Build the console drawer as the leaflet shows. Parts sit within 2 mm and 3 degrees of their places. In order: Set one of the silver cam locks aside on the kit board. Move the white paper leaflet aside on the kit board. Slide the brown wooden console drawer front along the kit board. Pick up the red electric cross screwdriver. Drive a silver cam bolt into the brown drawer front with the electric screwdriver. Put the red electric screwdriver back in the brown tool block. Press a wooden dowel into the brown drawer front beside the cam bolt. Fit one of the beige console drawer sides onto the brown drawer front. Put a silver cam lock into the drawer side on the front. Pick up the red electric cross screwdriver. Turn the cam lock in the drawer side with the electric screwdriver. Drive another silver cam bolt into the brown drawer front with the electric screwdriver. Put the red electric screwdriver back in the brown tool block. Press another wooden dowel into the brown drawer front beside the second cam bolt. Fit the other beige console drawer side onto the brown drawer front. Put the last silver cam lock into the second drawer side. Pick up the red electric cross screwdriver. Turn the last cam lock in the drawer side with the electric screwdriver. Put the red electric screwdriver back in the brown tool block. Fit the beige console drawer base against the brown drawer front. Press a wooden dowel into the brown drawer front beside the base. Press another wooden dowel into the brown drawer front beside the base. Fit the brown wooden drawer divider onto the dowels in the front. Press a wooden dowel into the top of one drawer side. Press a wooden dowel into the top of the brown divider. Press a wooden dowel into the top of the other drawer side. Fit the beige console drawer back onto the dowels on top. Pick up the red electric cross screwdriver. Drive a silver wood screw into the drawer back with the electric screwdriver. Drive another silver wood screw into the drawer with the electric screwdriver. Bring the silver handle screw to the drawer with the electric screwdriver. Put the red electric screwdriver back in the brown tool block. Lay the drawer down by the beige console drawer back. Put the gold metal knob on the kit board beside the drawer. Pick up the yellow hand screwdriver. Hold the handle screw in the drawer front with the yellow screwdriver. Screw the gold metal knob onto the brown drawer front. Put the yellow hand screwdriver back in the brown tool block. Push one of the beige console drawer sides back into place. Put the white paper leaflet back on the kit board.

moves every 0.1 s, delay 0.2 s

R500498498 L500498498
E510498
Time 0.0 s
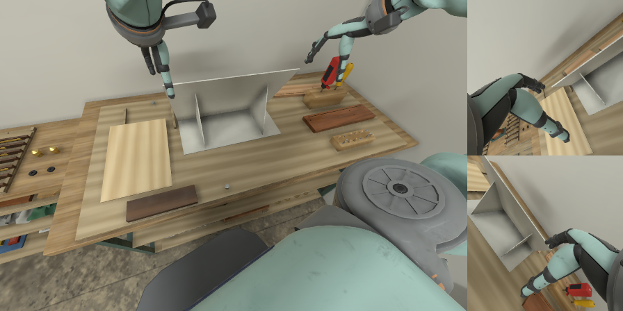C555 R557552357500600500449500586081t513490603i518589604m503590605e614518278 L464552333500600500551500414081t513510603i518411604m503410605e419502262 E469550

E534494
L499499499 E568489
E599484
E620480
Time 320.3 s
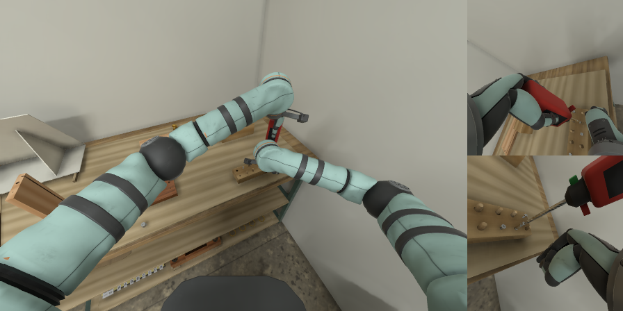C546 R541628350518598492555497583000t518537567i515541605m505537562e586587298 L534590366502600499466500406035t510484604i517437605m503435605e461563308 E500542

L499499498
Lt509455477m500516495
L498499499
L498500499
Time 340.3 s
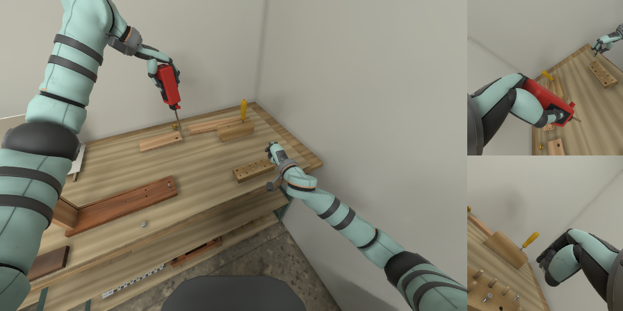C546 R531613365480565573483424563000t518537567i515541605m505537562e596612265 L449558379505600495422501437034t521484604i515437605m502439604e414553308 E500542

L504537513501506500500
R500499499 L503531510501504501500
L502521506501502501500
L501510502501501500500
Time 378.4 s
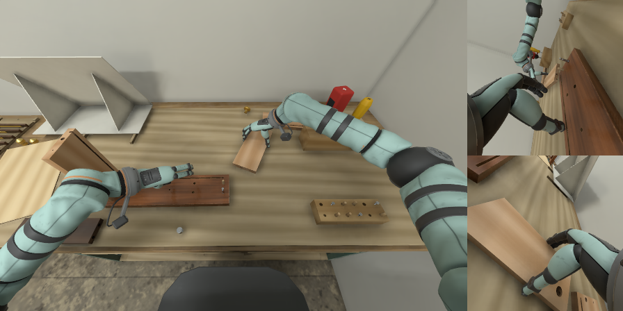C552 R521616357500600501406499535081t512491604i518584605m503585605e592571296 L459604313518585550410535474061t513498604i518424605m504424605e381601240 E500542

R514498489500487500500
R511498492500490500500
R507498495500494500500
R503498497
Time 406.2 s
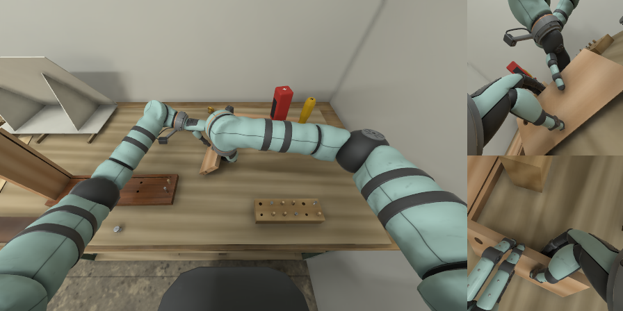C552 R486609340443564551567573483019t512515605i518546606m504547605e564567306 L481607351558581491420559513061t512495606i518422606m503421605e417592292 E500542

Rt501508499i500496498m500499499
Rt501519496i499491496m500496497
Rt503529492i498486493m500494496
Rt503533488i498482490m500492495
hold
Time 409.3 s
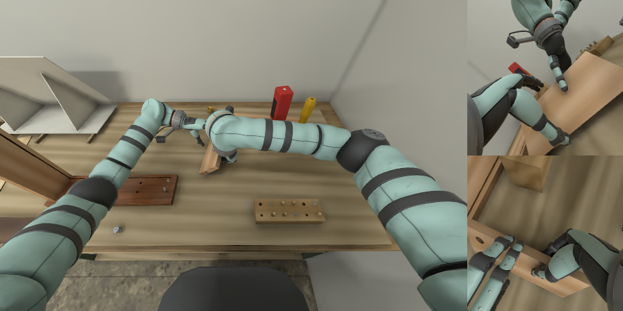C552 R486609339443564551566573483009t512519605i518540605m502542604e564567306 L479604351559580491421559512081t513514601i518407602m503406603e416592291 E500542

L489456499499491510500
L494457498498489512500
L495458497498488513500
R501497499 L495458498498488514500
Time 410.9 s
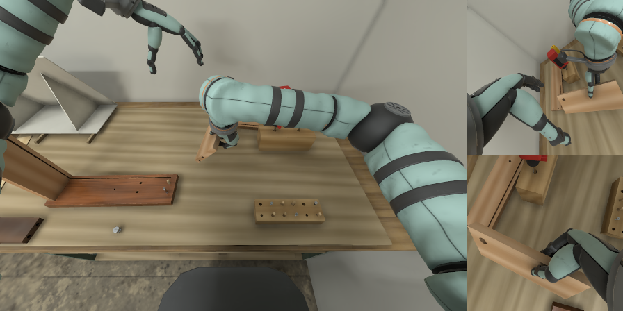C552 R486590339443564551567573483009t512519605i518540605m502541604e564553308 L466544351500600501409500458081t513514601i518407602m503406603e402538297 E500542

hold
hold
R501498498m503490494 L502499498
hold
R501498498
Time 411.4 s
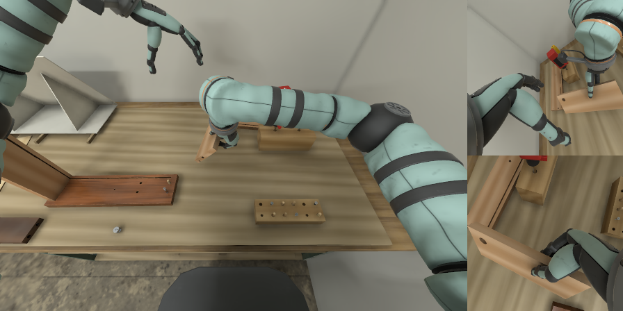C552 R486590339443564551567573483009t512519605i518540605m502541604e564553308 L466544351500600500409501458081t513514601i518407602m503406603e402538297 E500542

hold
hold
R508492502
R515487507
R521489511
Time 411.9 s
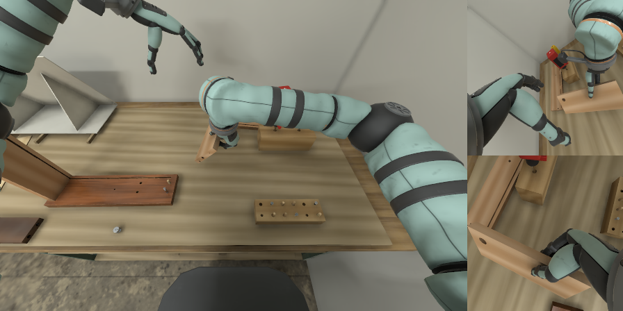C552 R486590339443564551567573483009t512519605i518540605m502541604e564553308 L466544351500600500409501458081t513514601i518407602m503406603e402538297 E500542

R526494515
R527497516 L502499499
R525498515
R520498512
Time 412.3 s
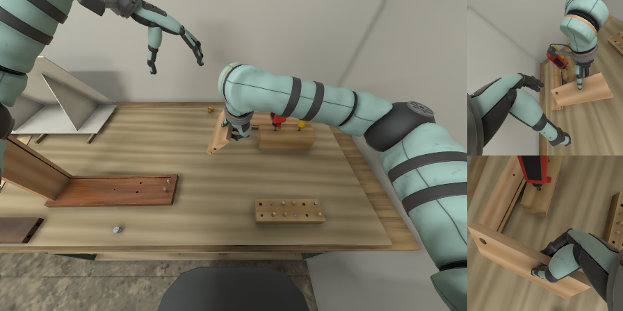C552 R496587345443564551567573483009t512519605i518540605m502541604e571552307 L466544351500600500409501458081t513514601i518407602m503406603e402538297 E500542

R514497508 L500498498
R508497503
hold
hold
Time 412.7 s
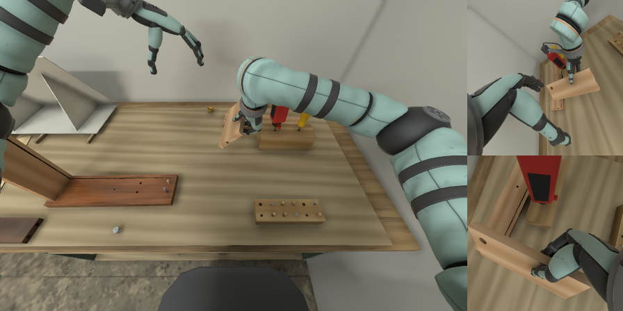C552 R503587350443564551567573483009t512519605i518540605m502541604e578553305 L466544351500600500409501458081t513514601i518407602m503406603e402538297 E500542

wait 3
R500498499
Rt501533487
hold
R500498498
hold
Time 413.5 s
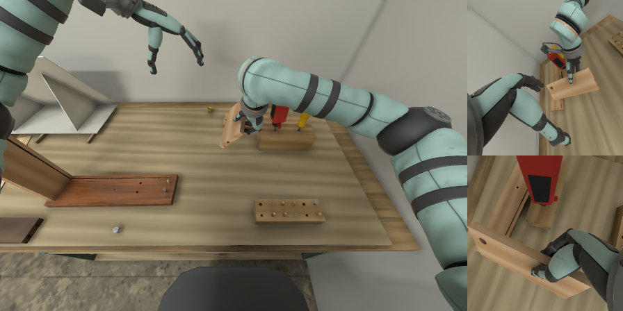C552 R503587351443564551567573483009t512519605i518540605m502541604e578553305 L466544351500600500409501458081t513514601i518407602m503406603e402538297 E500542

R500497498
R501491498e499495498 L501492497e502494499
R501483498501500500500e499483496 L501483497e503483496
R501475497e499473494 L500476496501500500500e504475494
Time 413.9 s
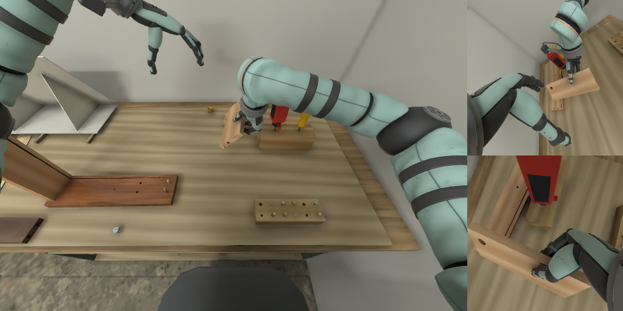C552 R503587350443564551567573483009t511519604i518540605m502541604e578553305 L466544351500600500409500458081t513514601i518407602m503406603e402538297 E500542

R501472497e498470493 L500472496e506474495
R500474498e497473493 L500474498e507475496
R500478499e497477494 L501479499e507478497
R501482500e498481494 L501482500e506481497
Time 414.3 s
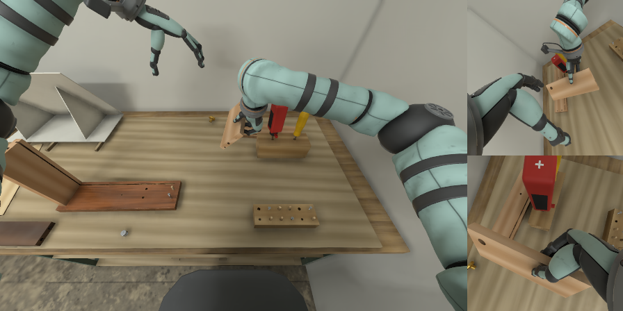C549 R503585356443564551567573484009t511519604i518540605m502542604e577550308 L466543356501600501409501458081t513514601i518407602m503406603e403536300 E500542

R501481500e498481494 L500481501e506481497
R501480499e497480494 L501481500e506480497
R501483499e497482494 L501484499e506482498
R501489499e497487496 L500490499500500500500e505487499
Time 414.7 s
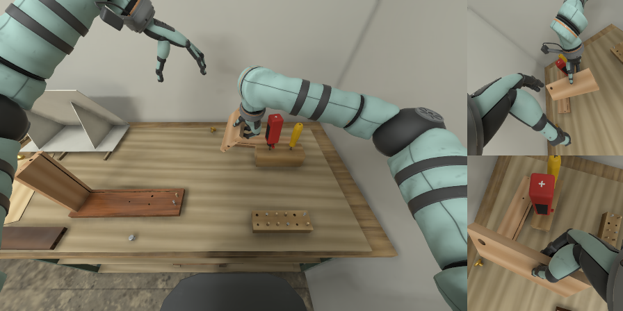C548 R503587360443564551567573483009t511519604i518540605m502542604e576551309 L466544360501600501409501458081t513514601i518407602m503406603e405538302 E500542

R500496499 L500497500
hold
R501499500
hold
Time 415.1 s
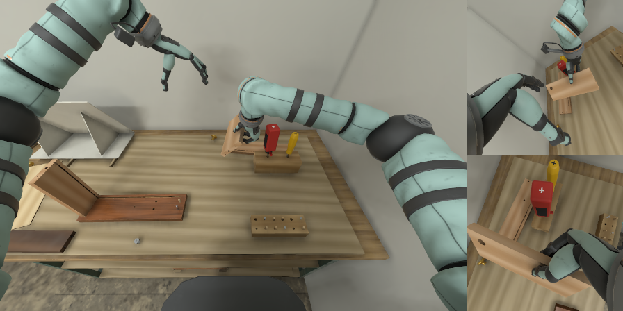C546 R503591363443564551567573483009t511519604i518540605m502542604e575552311 L466548364501600500409501458081t513514601i518407602m503406603e406539304 E500542

L501497497
B499501500
B496507500
B492516500
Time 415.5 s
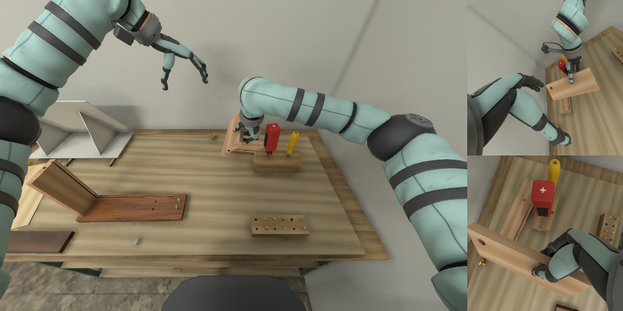C546 R503590363443564551567573483009t511519604i518540605m502542604e576552310 L466548363501600501409501458081t513514601i518407602m503406603e406538303 E500542

R497497497500500500500 L496498497500500500500 B488525500
R494496497 B483533500
R494496497 B479541500
B476547500
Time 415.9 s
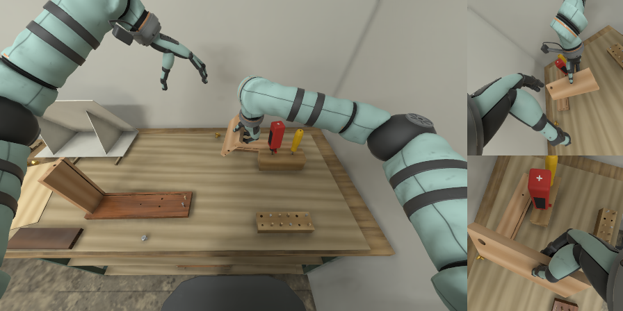C546 R502591362442564551566573483009t511519604i518540605m502542604e575552311 L465548363500600500409500458081t513514601i518407602m503406603e405538304 E500542

B473552501
B471556501
B470559500
B470559500
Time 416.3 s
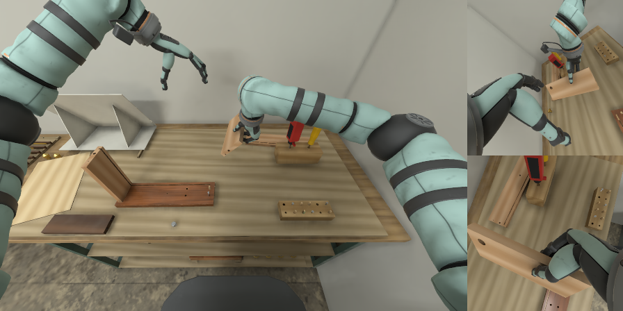C546 R503590363443564551566573483009t511519604i518540605m502542604e579552312 L466548363500600500409500458081t513514601i518407602m503406603e408538305 E500542

B470558500
B471557501
B473553501
Rt503533487i498479488m502489494 B475547500
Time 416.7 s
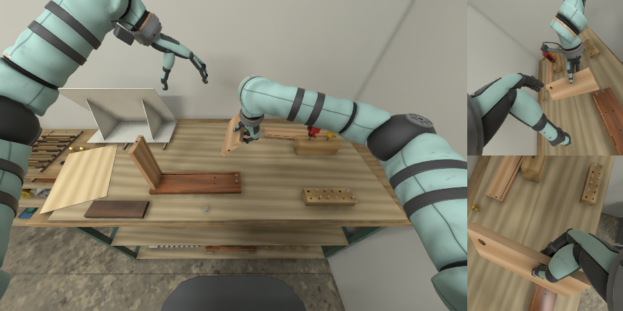C546 R503590363443564551567573483009t511519604i518540605m502542604e579552312 L466548363500600500409500458081t513514601i518407602m503406603e409538306 E500542

B478542500
Rm502490495 B482535500
Rm500494497 B487526500
B491517500
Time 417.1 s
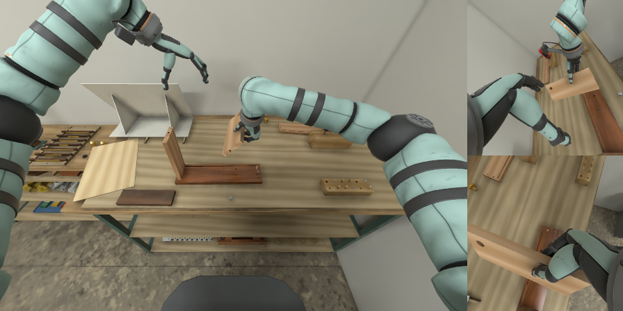C546 R504590363443564551567573483009t511519604i517540605m505542604e579552312 L466548364501600500409501458081t513514601i518407602m503406603e409538306 E500542

Rm501491495 B496508500
Rm500491496
hold
Rt505532487m501489494
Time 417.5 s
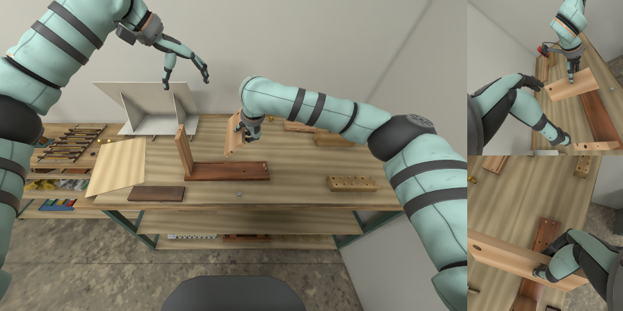C546 R504590364443564551567573483009t510520604i517540605m503543605e578552311 L467548364501600500409501458081t513514601i518407602m503406603e408538305 E500542

hold
Rt506532487m501490494
Rm497495498
hold
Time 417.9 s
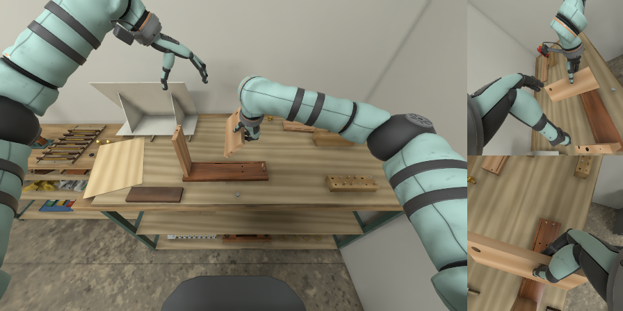C546 R503590363443564551566573483009t509520604i517540605m507543605e575552310 L466548363500600500409500458081t513514601i518407602m503406603e405538303 E500542

Rt507532487m499492495
Rm500489494
hold
R502498498499504504500
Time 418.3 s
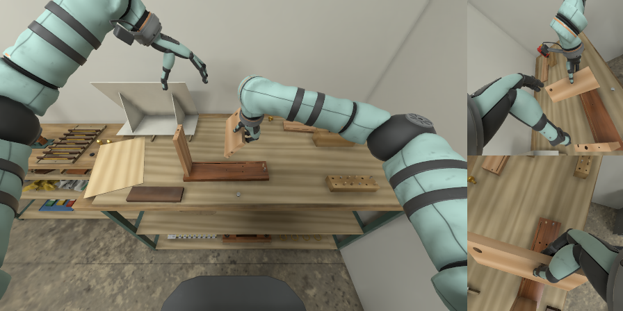C546 R503590363443564551567573483009t509520604i517540605m504544605e576552311 L466548363500600500409500458081t513514601i518407602m503406603e406538304 E500542

R505498497498509508500t507532487m503488492
R507498497497511511500
R507497498496512513500
R507498498496513513500t504532487m502490495
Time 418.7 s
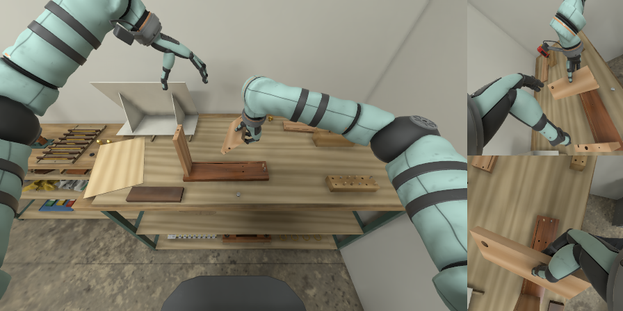C546 R505590363442561554559577476009t512520604i517541605m502541604e578552310 L466548363500600500409500458081t513514601i518407602m503406603e406538304 E500542

R507498497496513512500
R507498497496512513500
R507498497496512513500
R507498498496512512500
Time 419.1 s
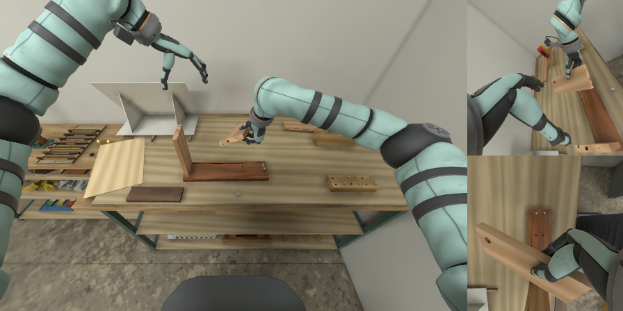C546 R507590362443554562537584461009t514520604i517541605m503541604e583555308 L466548363500600500409500458081t513514601i518407602m503406603e406538304 E500542

R506498498496512512500
R506498497496513513500
R507498497496513513500t502532487m501491494
R507498497496512512500
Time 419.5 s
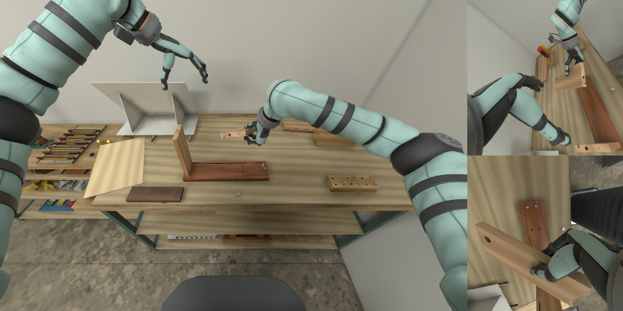C546 R510590362446546570508586450009t514520604i517541605m503541604e590559305 L466548363500600500409500458081t513514601i518407602m503406603e406538304 E500542

R506498497496512512500m501493495
R506498498496513513500m498497498
R506498498496513513500m497498499
R506498497496512512500
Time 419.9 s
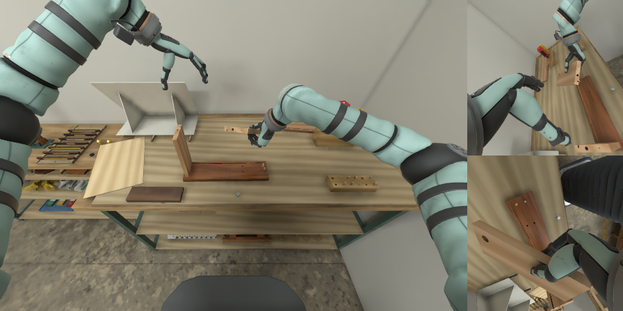C546 R513589362451542577485582445009t513520604i517541605m507541604e594562302 L466548363500600500409500458081t513514601i518407602m503406603e406538304 E500542

R505498497496512512500m499491495
R505497498496512512500t504531488m500489494
R506498498496512512500m501488493
R506498497497513513500
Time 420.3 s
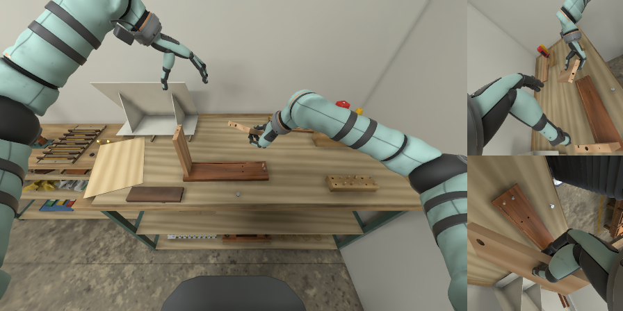C546 R516589362460539583457572446009t511520604i517541605m502543605e600566298 L466548363500600500409500458081t513514601i518407602m503406603e406538304 E500542

R506498498497513513500m500490494
R505497498496512512500m500491495
R505497498496512512500m499492496
R505497498496513512500t504531488m497495498
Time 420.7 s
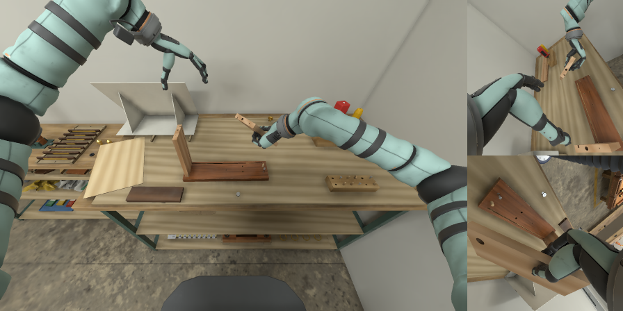C546 R519589362469537587436560452009t512520604i517541605m506542605e603569294 L466548363500600500409500458081t513514601i518407602m503406603e406538304 E500542

R505498498496513512500m497494497
R505498497496512513500t505531488m498492495
R506497498497512512500m499490494
R506497498497513512500m500489494
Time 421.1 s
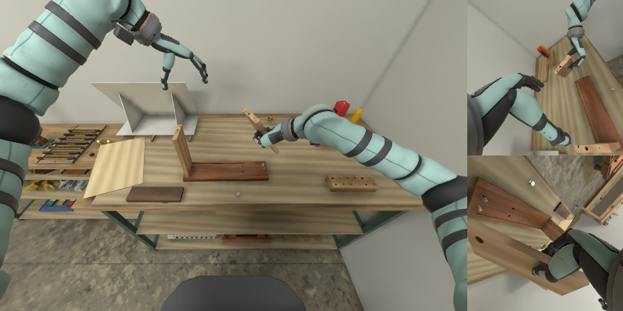C546 R521589361479538590418543462009t512520604i517541605m504543606e606573291 L466548363500600500409500458081t513514601i518407602m503406603e406538304 E500542

R505497498496513512500m502488493
R504497498496512512500
R505498498496512512500m500492495
R505498498496513513500
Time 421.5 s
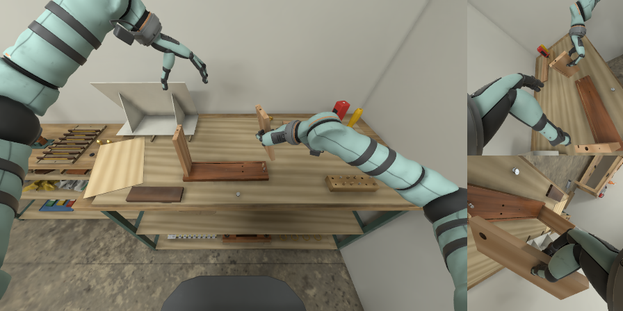C546 R524588361489541591406525478009t514520604i517541605m504542605e608578287 L466548363500600500409500458081t513514601i518407602m503406603e406538304 E500542

R505498498497513513500
R505504498497511511500t502532488m498494497
R504512498497509509500e492526490
R502517499498507506500e492524490
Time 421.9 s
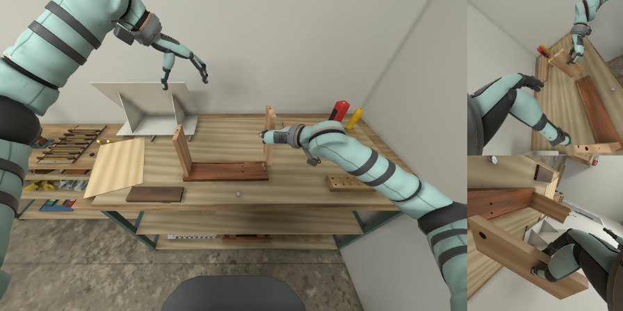C546 R527588361498545589400505495009t514520604i517541605m507542605e607585284 L466548363500600500409500458081t513514601i518407602m503406603e406538304 E500542

R501518499m499492495e495516492
R500512498m499491494
R499504498
hold
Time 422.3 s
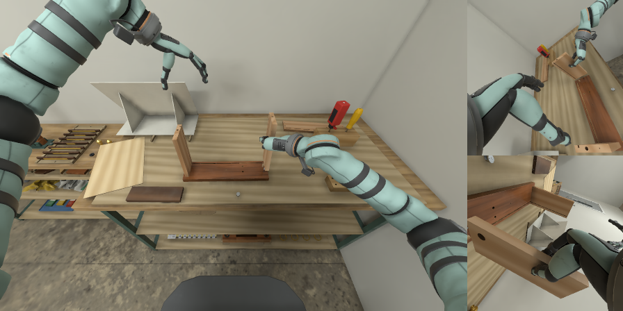C546 R528596361502548588400498503009t513520604i517541605m505542605e605594279 L466548363500600500409500458081t513514601i518407602m503406603e406538304 E500542

Rm502489493
hold
hold
R500501498502499499500i498479488m500491495
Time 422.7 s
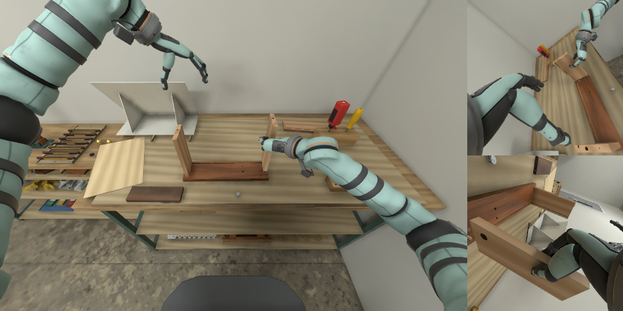C546 R528597361502547588400498503009t513520605i517541605m503541604e605595279 L466548363500600500409500458081t513514601i518407602m503406603e406538304 E500542

R500505498504497498500
R499507498505496498500m499493496
R499506498505497498500t503532487m497494497
R500503499
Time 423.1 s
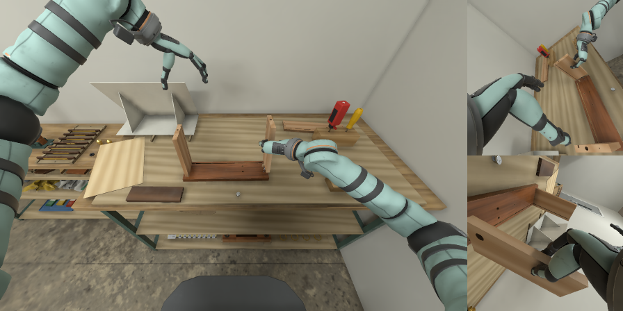C546 R528599361500544590400499500009t513520605i518540605m507542604e605595278 L466548363500600500409500458081t513514601i518407602m503406603e406538304 E500542

R500500499m499491495
Rm501490494
Rm502489493
Rm503488492
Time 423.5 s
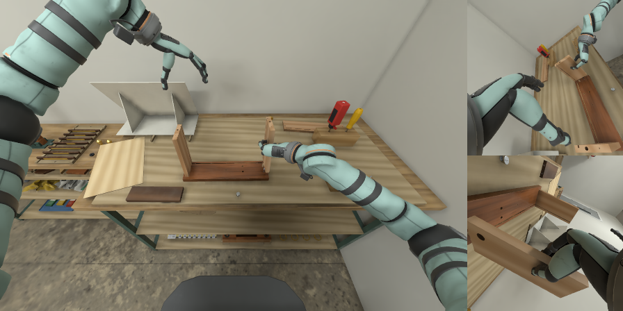C546 R528601361499541591400501498009t512520604i518541605m501542605e605596276 L466548363500600500409500458081t513514601i518407602m503406603e406538304 E500542

hold
hold
R499498499i498479488m501490494
hold
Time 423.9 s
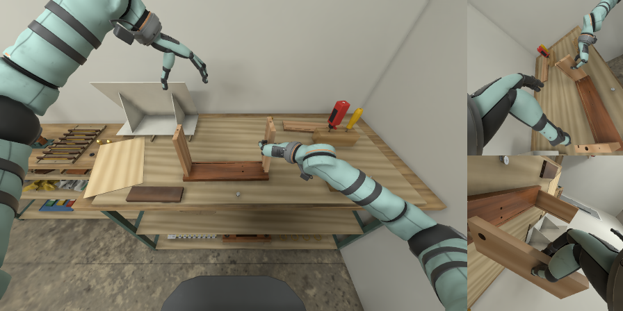C546 R528600361499541591400501498009t513520604i518541605m504542604e605596276 L466548363500600500409500458081t513514601i518407602m503406603e406538304 E500542

hold
Rm500491495
hold
R500498498502500501500
R500498498504500503500m501490494
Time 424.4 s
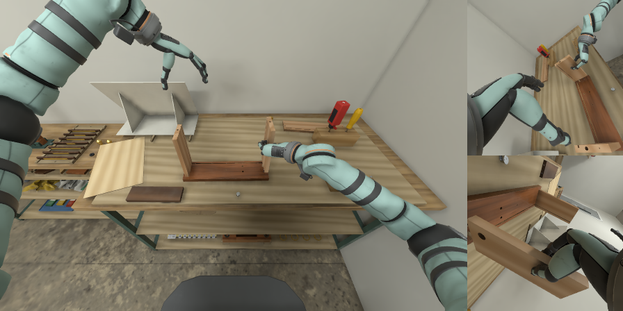C546 R527601361499541591400501498009t513520604i517541605m503542604e605596277 L466548363500600500409500458081t513514601i518407602m503406603e406538304 E500542

R500497498503501503500
hold
Rt502532488m500491495
hold
